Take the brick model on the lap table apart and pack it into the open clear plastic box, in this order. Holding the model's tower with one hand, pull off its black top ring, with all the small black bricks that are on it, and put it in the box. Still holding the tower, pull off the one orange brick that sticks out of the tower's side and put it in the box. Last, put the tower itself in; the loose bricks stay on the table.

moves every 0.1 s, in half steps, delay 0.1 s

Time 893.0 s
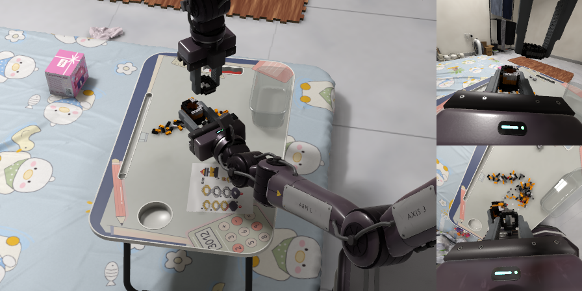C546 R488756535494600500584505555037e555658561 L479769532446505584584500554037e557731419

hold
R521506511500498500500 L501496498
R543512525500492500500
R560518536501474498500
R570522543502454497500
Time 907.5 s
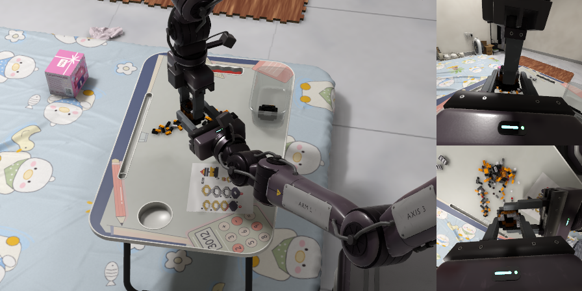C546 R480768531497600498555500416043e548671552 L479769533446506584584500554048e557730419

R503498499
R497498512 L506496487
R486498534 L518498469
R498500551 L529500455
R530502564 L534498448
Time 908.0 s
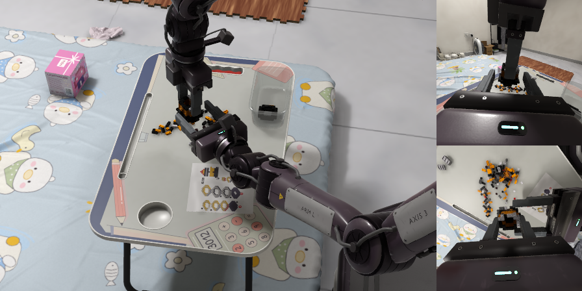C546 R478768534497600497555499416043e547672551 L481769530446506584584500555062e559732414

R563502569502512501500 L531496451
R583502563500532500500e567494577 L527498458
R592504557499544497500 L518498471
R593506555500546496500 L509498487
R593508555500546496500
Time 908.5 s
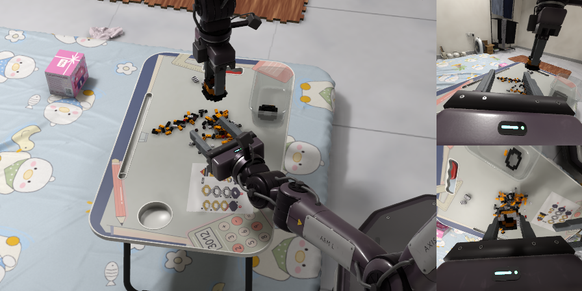C546 R494769552497600498536500407043e563671569 L488769518446506584584500555062e564736400

R593508555502546497500
R590512553501546498500
R583516551499544497500
R569520544499534497500
R549522531501518498500
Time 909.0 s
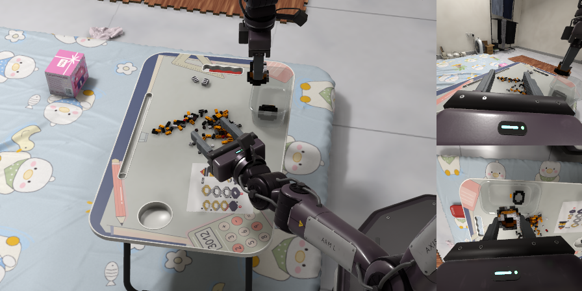C546 R517773566499600500497500400043e585672582 L488769518446505584584500554062e565736400

R527516517501506498500
R510506507500502500500
hold
hold
hold
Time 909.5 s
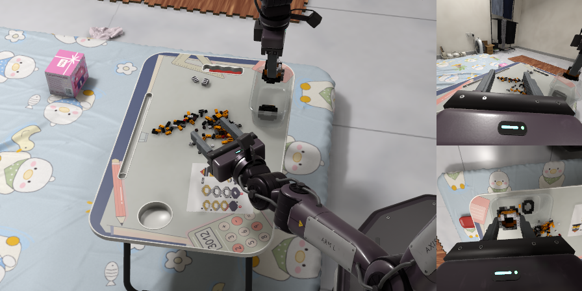C546 R526777573500600500484500401043e590673584 L488769518446505584584500554062e564736400

R501522498e486502496
R501546498
R500558500
R503560499
R501550498
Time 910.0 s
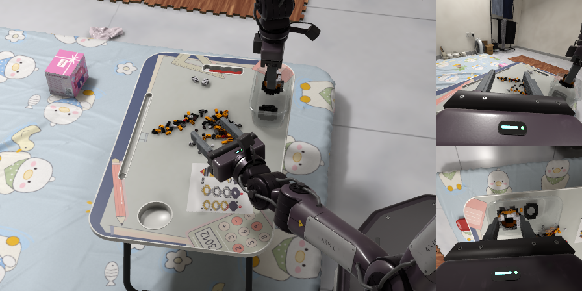C546 R526788573500600500484500401043e587675582 L488769518446506584584500554062e564736400

R501532498502500501510
R501514498500500500507
R500502500500500500500
hold
hold
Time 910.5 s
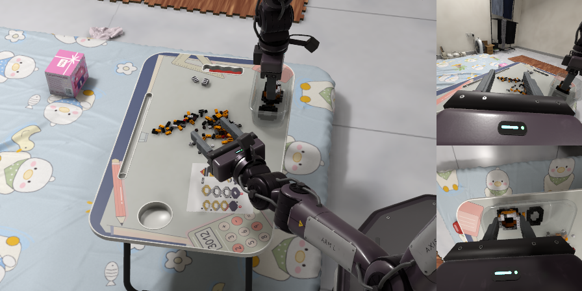C546 R526794573500600500484500401043e584679581 L488769518446506584584500554062e565736400

hold
hold
R501498498
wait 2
R501470498
R501440498
R500418500
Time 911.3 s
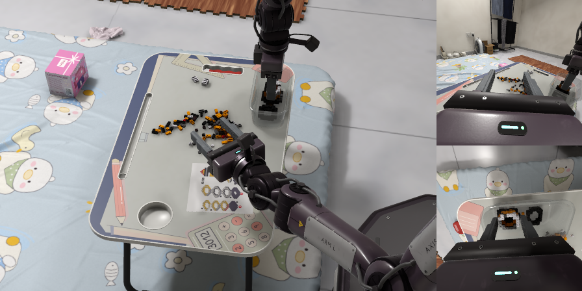C546 R526794573501600500484500401050e585678581 L488769518446506584584500554062e565736400

R500410500500500500525
R503422499e516470508
R503442499
R501468498
hold
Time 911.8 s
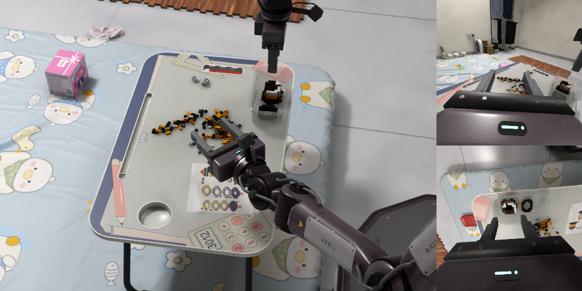C546 R526771573500600500484500401050e592670584 L488769518446505584584500554062e565737400

hold
hold
hold
hold
hold
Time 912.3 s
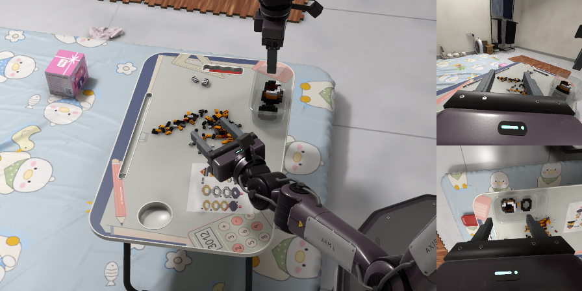C546 R526770573500600500484500401075e592670584 L488769518446506584584500554062e564737400

hold
hold
hold
hold
hold
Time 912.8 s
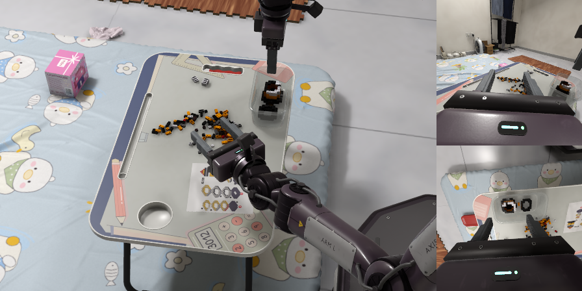C546 R526770573500600500484500401075e592670584 L488769518446506584584500554062e564737400

done
